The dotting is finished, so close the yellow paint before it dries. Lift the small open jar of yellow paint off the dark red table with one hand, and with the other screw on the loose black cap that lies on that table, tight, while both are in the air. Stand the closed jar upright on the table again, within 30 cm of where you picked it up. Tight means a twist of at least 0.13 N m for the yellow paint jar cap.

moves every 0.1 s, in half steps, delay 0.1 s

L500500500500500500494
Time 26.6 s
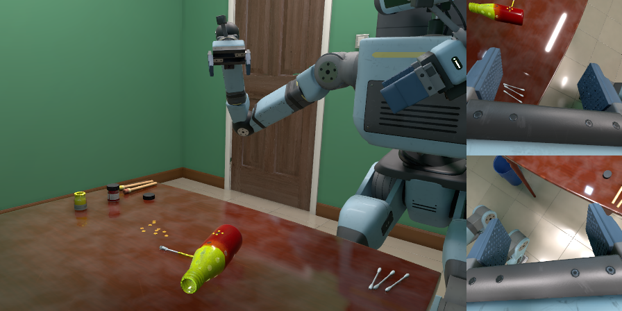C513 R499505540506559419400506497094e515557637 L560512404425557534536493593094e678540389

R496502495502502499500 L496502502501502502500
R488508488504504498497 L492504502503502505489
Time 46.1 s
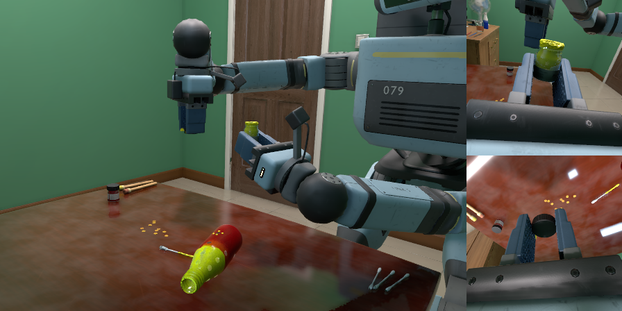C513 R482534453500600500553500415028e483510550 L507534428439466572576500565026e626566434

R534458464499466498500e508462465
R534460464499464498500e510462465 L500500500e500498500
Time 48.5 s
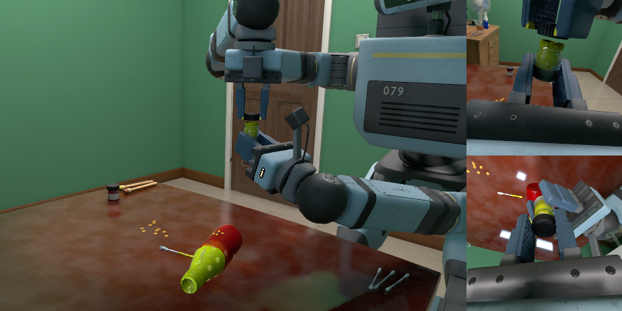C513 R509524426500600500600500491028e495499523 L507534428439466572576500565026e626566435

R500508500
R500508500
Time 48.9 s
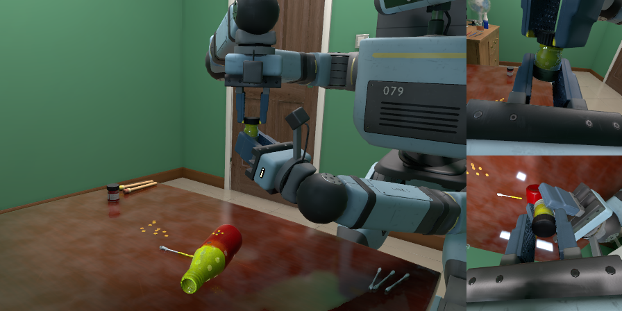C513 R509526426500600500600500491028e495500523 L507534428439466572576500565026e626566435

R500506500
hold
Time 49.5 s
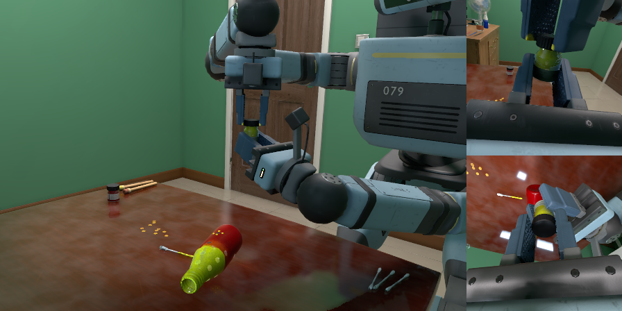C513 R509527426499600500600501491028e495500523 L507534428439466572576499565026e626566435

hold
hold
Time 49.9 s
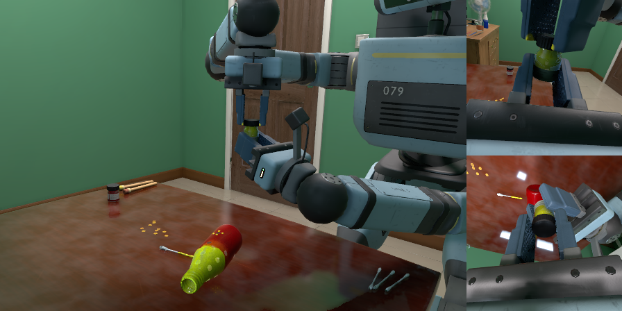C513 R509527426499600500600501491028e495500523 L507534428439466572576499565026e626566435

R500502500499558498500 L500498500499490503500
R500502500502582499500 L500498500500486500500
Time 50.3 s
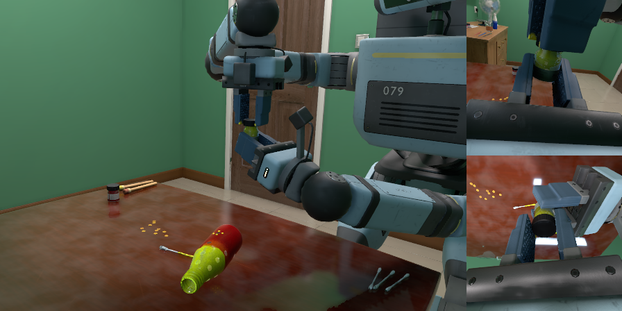C513 R509527426500600500578500438028e495500523 L507534428432466565569499572026e628570436

R500504500500608500500 L499500498498480501500
R500502500499606498500 L499498498498482501500
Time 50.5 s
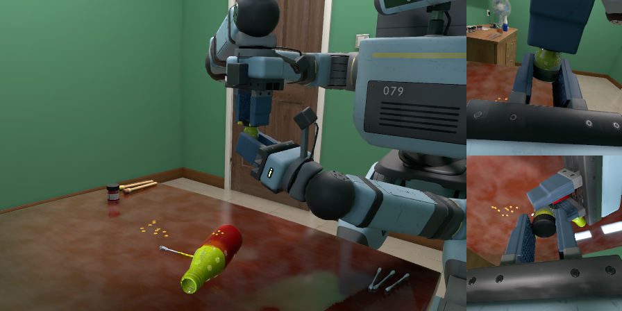C513 R509527426500600500547500411028e495500523 L507534427427466560563499577026e630573437

R500502500500606500500 L499498498498482501500
R500502500502608499500 L499498498501480502500
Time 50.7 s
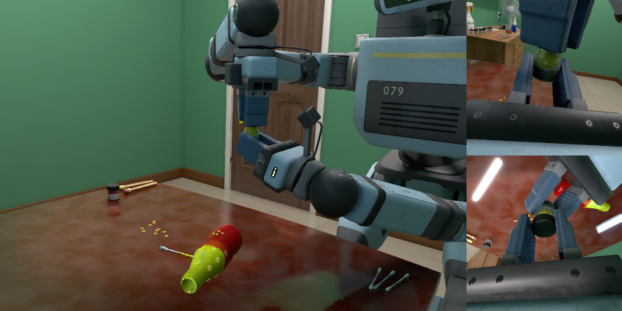C513 R509527426500600499508499400028e495501523 L507534427423466554558500581026e632575438

R500504500502608499500 L499500498501480502500
R500504500502606499500 L499500498498482501500
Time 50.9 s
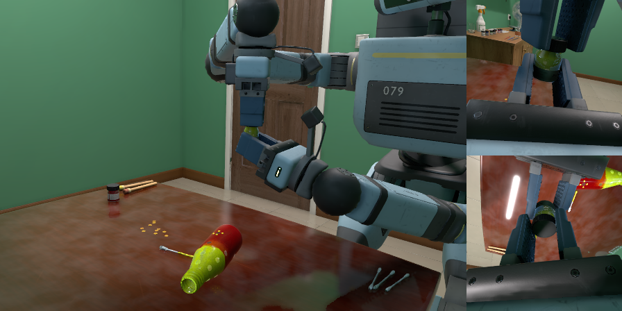C513 R509527425500600500467500406028e495501522 L507534427419466548551499586026e634577440

R500502500500606500500 L499498498498482501500
R500502500502608499500 L499498498498480501500
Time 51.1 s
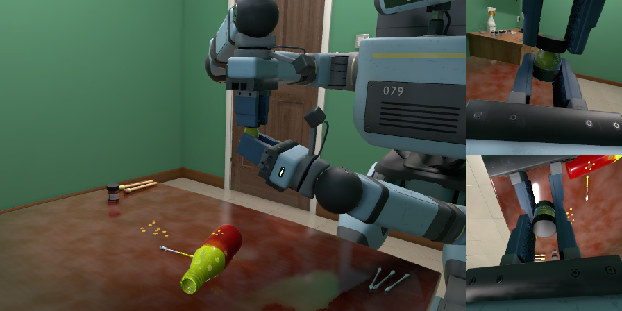C513 R509527425500600499432500426028e495501523 L507534427416466542545499589026e635579441

R500502500502608499500 L499498498498480501500
R500502500502606499500 L499498498498482501500
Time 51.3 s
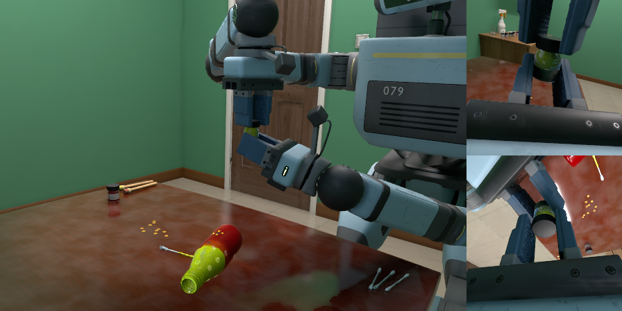C513 R509527425500600499408500460028e495501522 L506534426413466536538500592026e636581442

R498502501502606499500 L499498498498482501500
R498504501502606499500 L499500498498480501500
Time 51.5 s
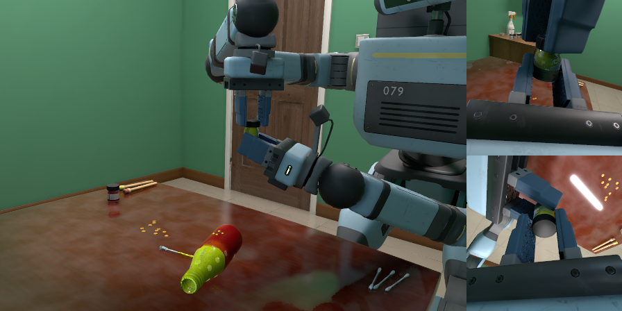C513 R509527425500600499400500500028e495502522 L506534426411466530532500595026e637582443

R500504500502608499500 L499500498499482503500
R501502502503608501500 L500498500501486502500
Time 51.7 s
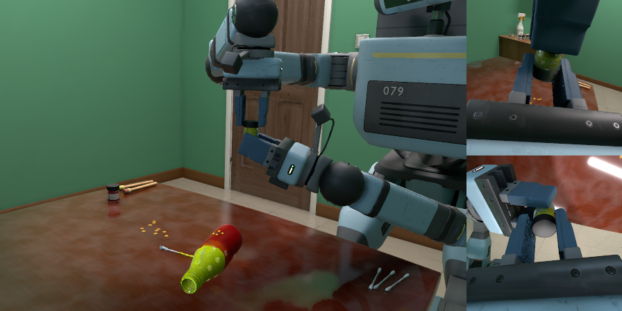C513 R509527425500600499408501540028e495502522 L506534426409466523524500597026e638583445

R499502503502606499500 L500498500500488500500
R500502500500606500500
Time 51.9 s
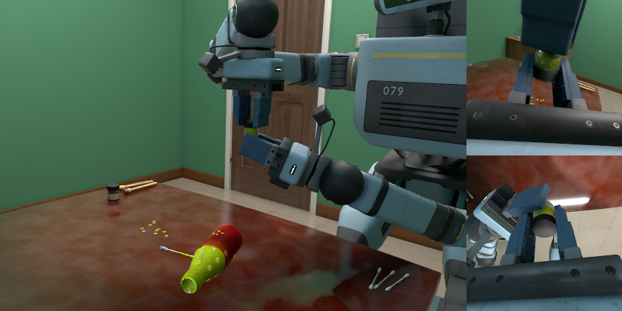C513 R509527425500600500432500573028e495502522 L506534426408466519520499598026e639584445

R498502501502606499500
R501502502502608499500
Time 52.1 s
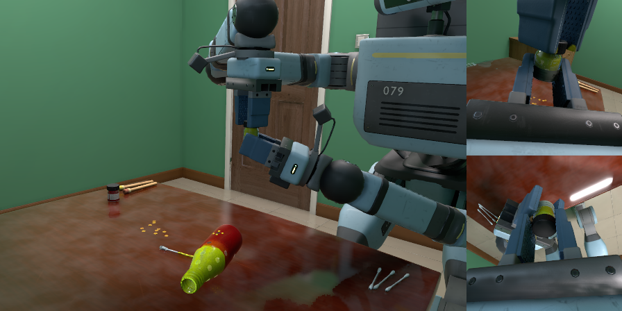C513 R509527425500600500466500594028e495503522 L506534426408466518519499598026e639584445

R501502502502608499500
R501502502502606499500
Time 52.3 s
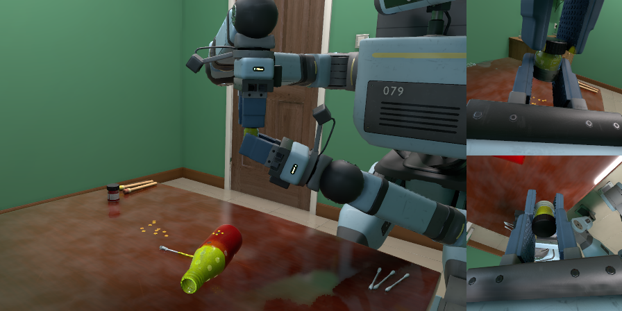C513 R509527426500600499507500600028e495503522 L506534426408466518519500598026e639584445

R500502500503604501500e500488504
R500502500503592501500 L500498500
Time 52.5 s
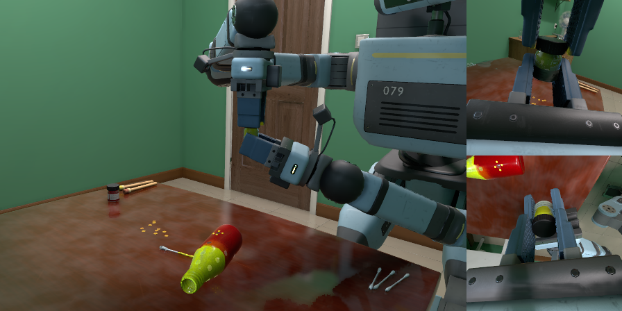C513 R509528425500600500545500589028e495502523 L506534426408466518519499598026e639584445

R501500502502578499500
R499502503500562500500
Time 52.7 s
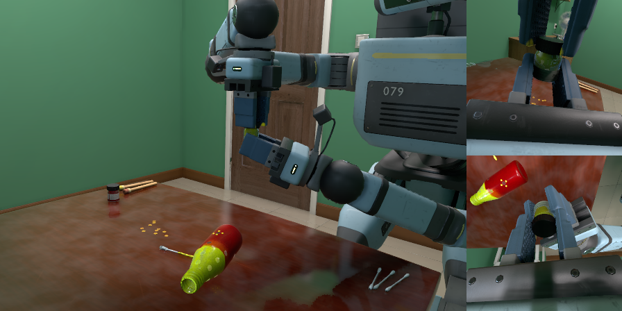C513 R509527426500600500570500571028e495502523 L506534426408466518520499598026e639584445

R498504501500550500500
R500502500502544499500
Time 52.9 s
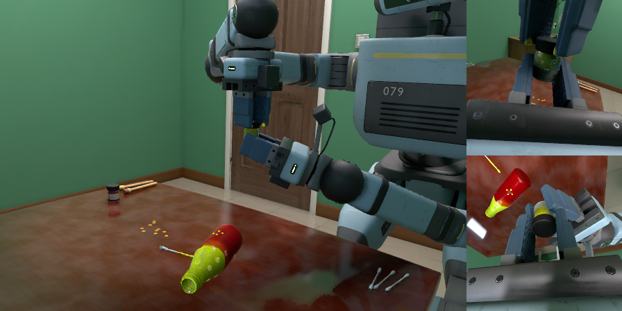C513 R509528426500600499582500557028e495502523 L506534426408466519520500598026e639584445

R500502500502538499500
R500502500500522500500
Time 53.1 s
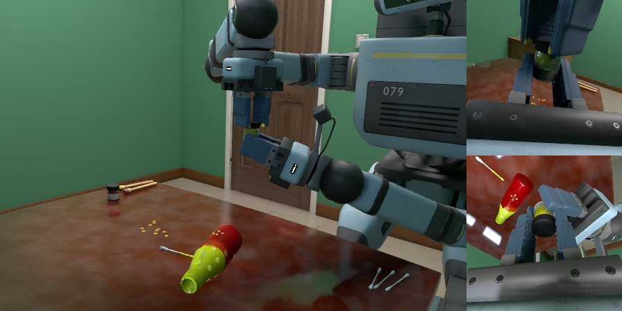C513 R509527426500600500590500544028e495502523 L506534426408466519520500598026e639584445

hold
hold
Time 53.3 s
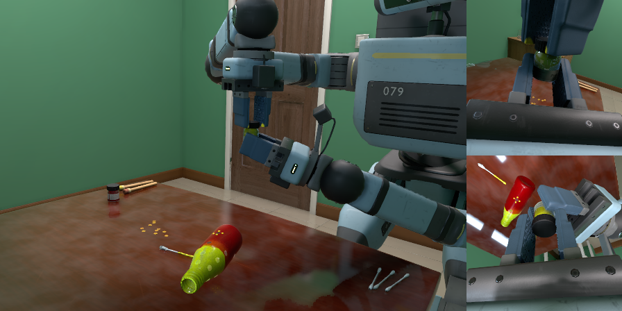C513 R509527426500600500591500542028e495502523 L506534426408466519520500598026e639584445

hold
hold
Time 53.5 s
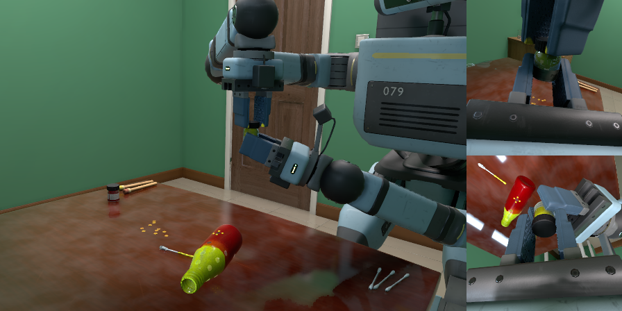C513 R509527426500600500591500542028e495502523 L506534426408466519520500598026e639584445

L499498498500498500516
hold
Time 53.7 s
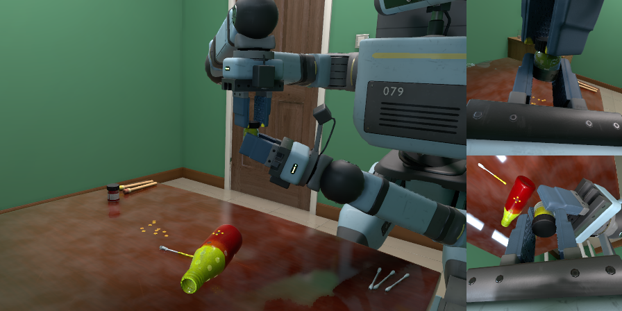C513 R509527426500600500591500542028e495502523 L506534426408466519520500598026e639584445

hold
hold
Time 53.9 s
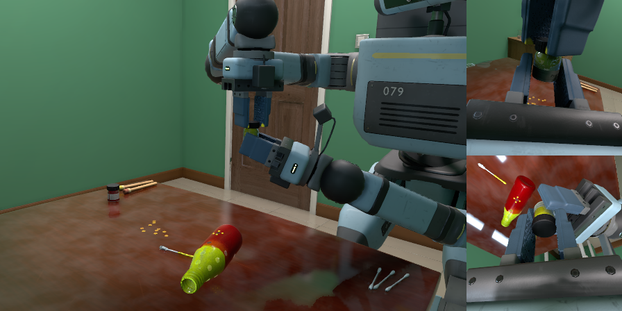C513 R509528426500600500591500541028e495502523 L506534426408466519520500598042e639584445

hold
hold
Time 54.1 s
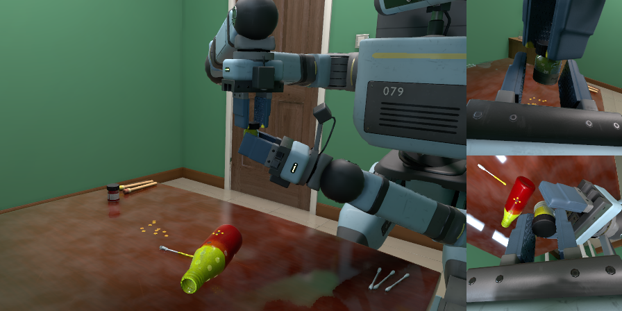C513 R509528426500600500591500541028e495502523 L506534426408466518520500598042e639584445

L504502500500500500504
L514502498
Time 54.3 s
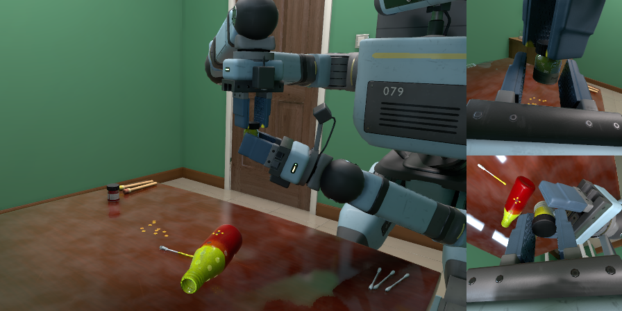C513 R509528426500600500591500541028e495502523 L507534426408466518520500598046e639584445

R499502503 L530500493
R493510508500496500500 L549498486
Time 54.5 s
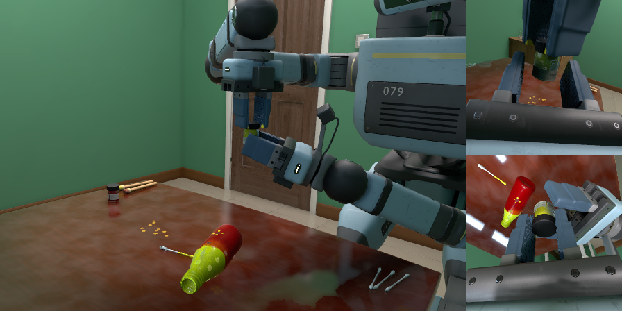C513 R509528426500600500591500542028e495502523 L510534425408466518519500598046e642586443

R483522515500492500500 L567496482500500500503e558520482
R473534522500488500500 L581494476
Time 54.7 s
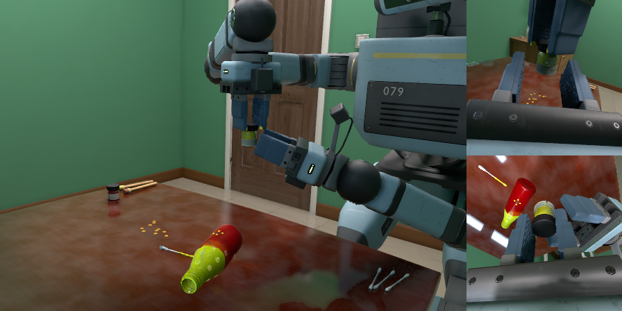C513 R507530427500600500590500544028e493503525 L517533423408466518519500598049e648588441

R462544528500484500500 L590490467
R456552534500482500500 L594486461
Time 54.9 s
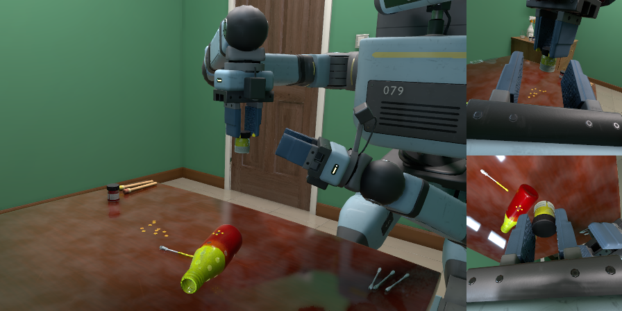C513 R503535430500600500587500550028e491506529 L527532420408466518519500598049e657590437

R453558537500480500500 L589484463
R451558538500480500500 L578486468
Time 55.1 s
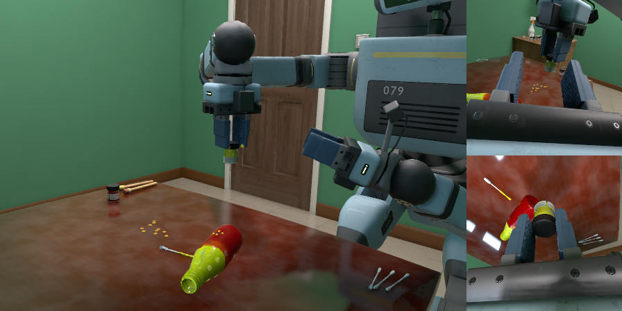C513 R498542434500600500583500556028e489509533 L537531416408466518519500598049e666591433

R451558538500480500500 L561490474
R451558538500480500500 L540492481
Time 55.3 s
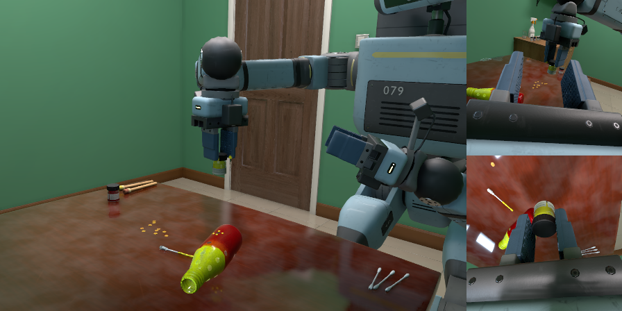C513 R492548439500600500578500562028e487512538 L545530413408466518519500598049e672591432

R451560538500480500500 L522494490
R455558536500480500500
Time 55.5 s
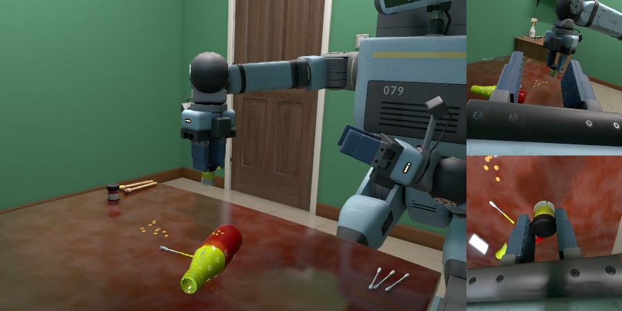C513 R487555443500600500573500568028e486515543 L547529412408466518519500598049e674591431

R462560528500480500500
R472560520501482502500 L500500500
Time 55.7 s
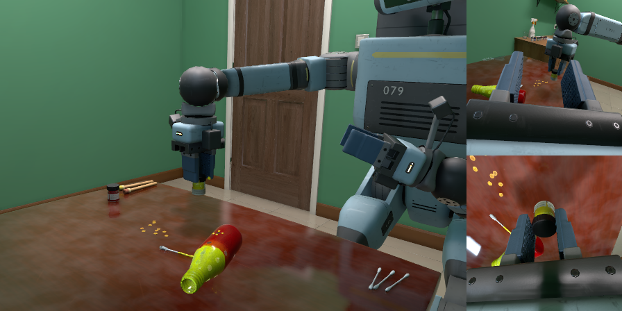C513 R482561446500600500567500574028e485517546 L547529412408466518519500598049e674591431

R484556512501484502500
R494548505500486500500
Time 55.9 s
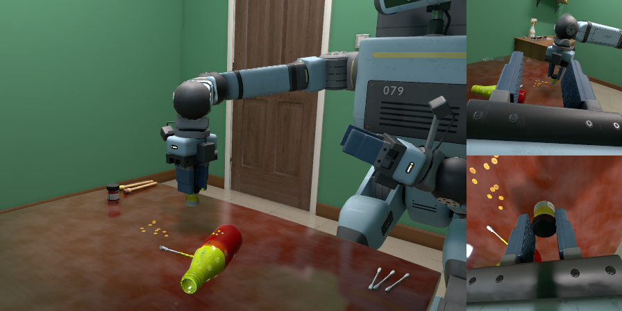C513 R480568447500600500562500578028e485520547 L547529412408466518519500598049e674591431

R499538503500490500500
R500526500500494500500
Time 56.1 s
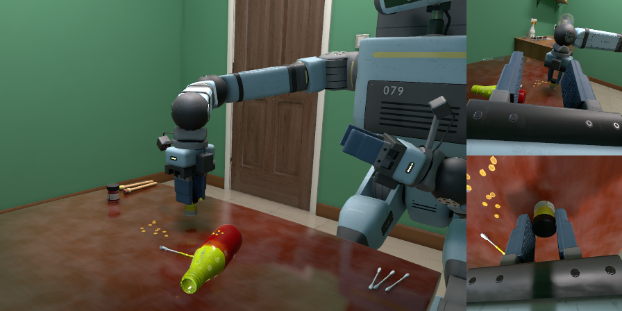C513 R480573448500600500559500581028e485522548 L547529412408466518519500598049e674591431

R500516500
R500510500
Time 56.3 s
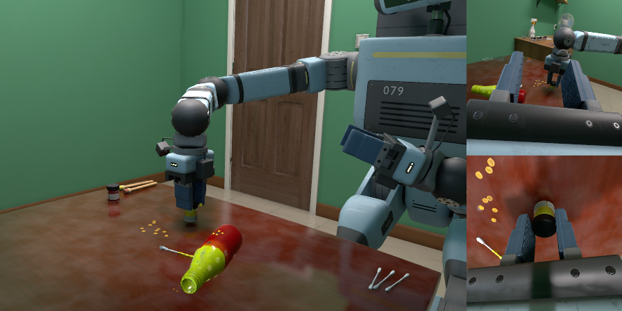C513 R480575448500600500558500581028e485523547 L547529412408466518519500598049e674591431

hold
R500502500
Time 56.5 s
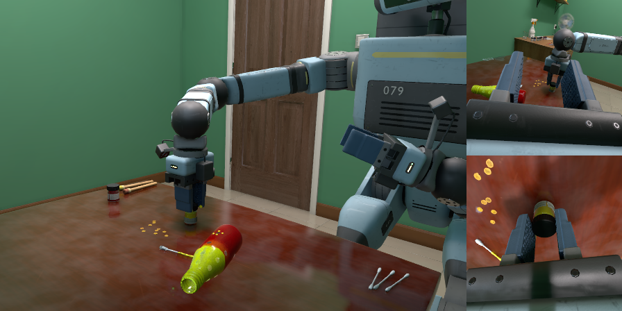C513 R480575448500600500558500581028e485523547 L548529412408466518519500598049e674591431

hold
hold
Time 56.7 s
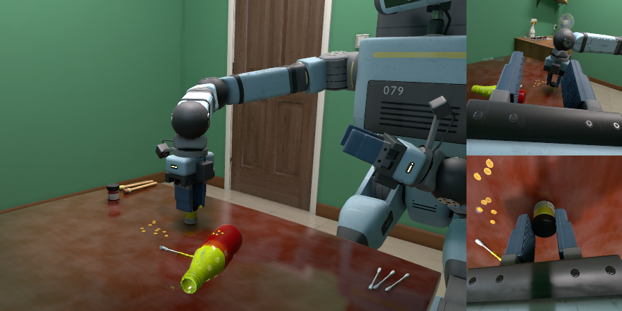C513 R480575448500600500558500581028e485523547 L547529412408466518519500598049e674591431

R500502500500500500517
hold
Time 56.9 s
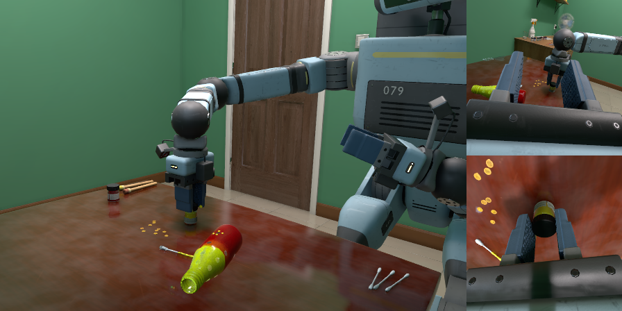C513 R480575448500600500558500581028e485523548 L547529412408466518519500598049e674591431

hold
hold
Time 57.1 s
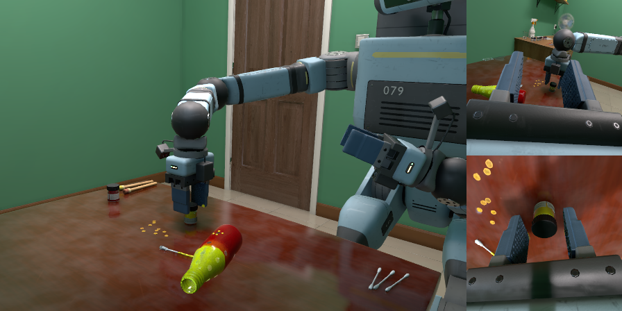C513 R480575448500600500558500581045e485523548 L547529412408466518519500598049e674591431

R500496500500500500504
R500488500
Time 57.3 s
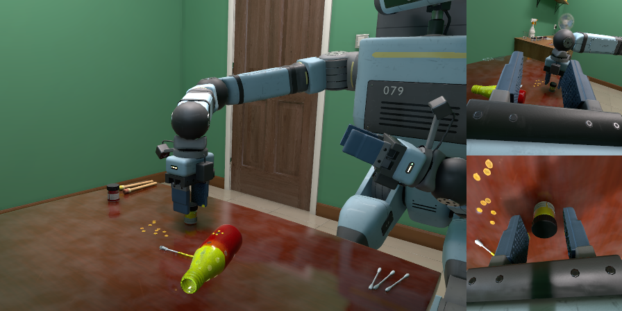C513 R480575448500600500558500581049e485523547 L547529412408466518519500598049e674591431

R502474504498500501503
R505456506495500504500
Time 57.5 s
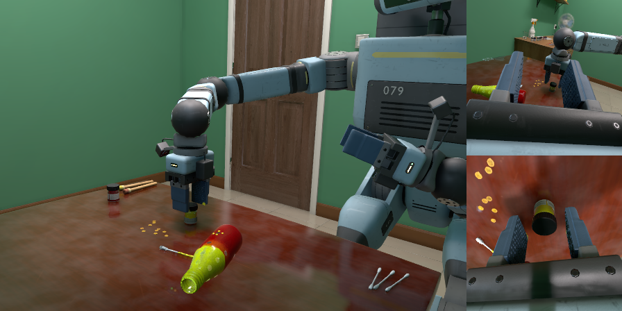C513 R480572448500600500558500581052e485522548 L547529412408466518519500598049e674591431

R511440515490500507504e487468528
R519424522485500511500
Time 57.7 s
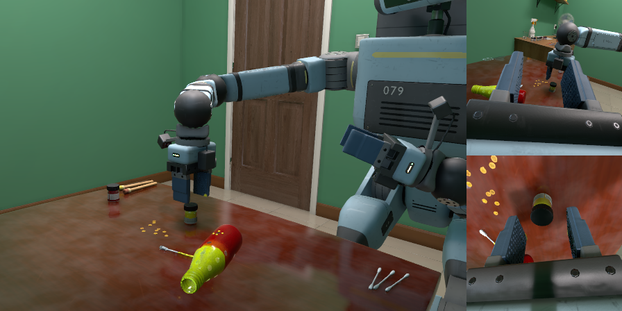C513 R481566449497600496558505581056e483519551 L547529412408466518519500598049e674591431

R523422527484500514500
R524428528483500515500
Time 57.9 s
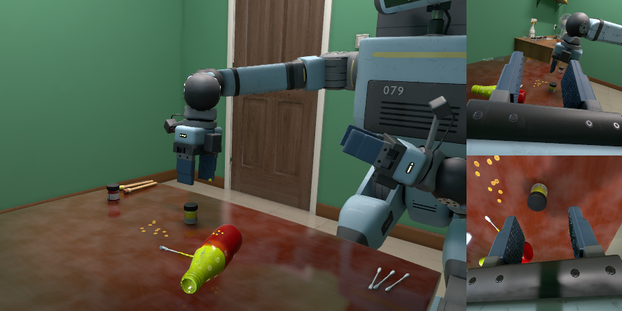C513 R484557453491599490558513581056e482515557 L548529412408466518519500598049e674591431

R520444524485500511500
R512462516490498507500
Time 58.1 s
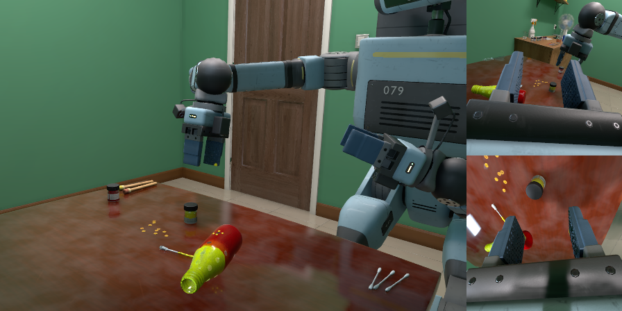C513 R486550455487598483557521579056e481513562 L548529412408466518519500598049e674591431

R506480508495498504500
hold
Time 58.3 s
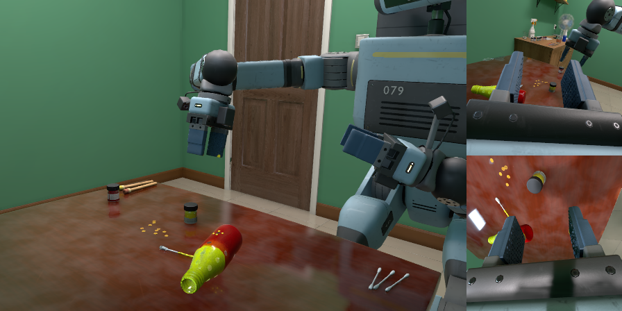C513 R487548457485597481556524579056e480512564 L547529412408466518519500598049e674591431

hold
hold
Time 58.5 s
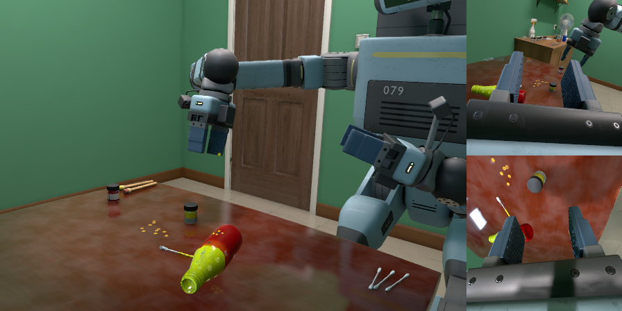C513 R487547457485597481556524579056e480512564 L547529412408466518519500598049e674591431

R502500499
hold
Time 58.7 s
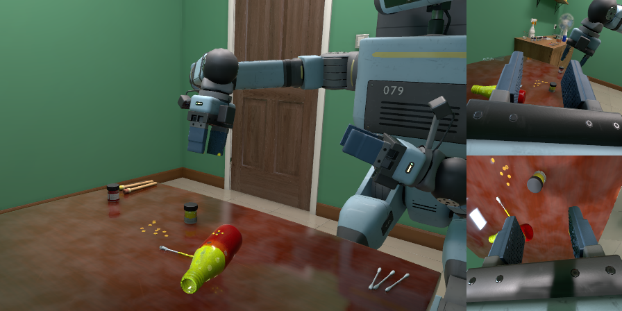C513 R487548457485597481556524579056e480512564 L547529412408466518519500598049e674591431

hold
hold
